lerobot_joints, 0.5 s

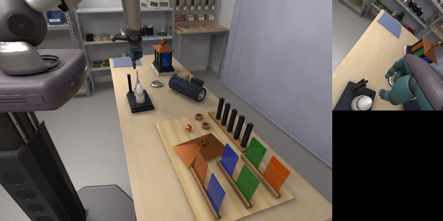R joints -37 60 32 94 -5 4 -44, 266 523 206, 0 1 -100, -12 99 1, 15, tips 14 25 125, 15 67 126, 6 43 74, -10 40 66, -21 39 59. Torso joints 841. Base. Camera 367 -487 578, 7 82 -56, 100 -8 1
{"j1.pos": -37.0, "j2.pos": 60.1, "j3.pos": 32.3, "j4.pos": 93.6, "j5.pos": -5.3, "j6.pos": 3.9, "j7.pos": -44.1, "grip.pos": 16, "thumb_x.pos": 14.0, "thumb_y.pos": 24.9, "thumb_z.pos": 125.0, "index_x.pos": 14.9, "index_y.pos": 67.1, "index_z.pos": 125.6, "middle_x.pos": 6.5, "middle_y.pos": 43.3, "middle_z.pos": 74.4, "ring_x.pos": -9.8, "ring_y.pos": 40.4, "ring_z.pos": 65.9, "little_x.pos": -21.5, "little_y.pos": 39.2, "little_z.pos": 59.2, "t1.pos": 840.6, "forward.pos": 0.0, "left.pos": 0.0, "turn_left.pos": 0.0}

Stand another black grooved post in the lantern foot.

{"j1.pos": -29.3, "j2.pos": 58.5, "j3.pos": 26.4, "j4.pos": 90.6, "j5.pos": -0.7, "j6.pos": 3.0, "j7.pos": -37.9, "grip.pos": 14, "thumb_x.pos": 14.5, "thumb_y.pos": 25.8, "thumb_z.pos": 124.5, "index_x.pos": 14.8, "index_y.pos": 67.2, "index_z.pos": 125.6, "middle_x.pos": 6.4, "middle_y.pos": 43.3, "middle_z.pos": 74.5, "ring_x.pos": -9.8, "ring_y.pos": 40.4, "ring_z.pos": 66.0, "little_x.pos": -20.9, "little_y.pos": 39.0, "little_z.pos": 58.4, "t1.pos": 840.9, "forward.pos": -0.1, "left.pos": -0.2, "turn_left.pos": 0.0}
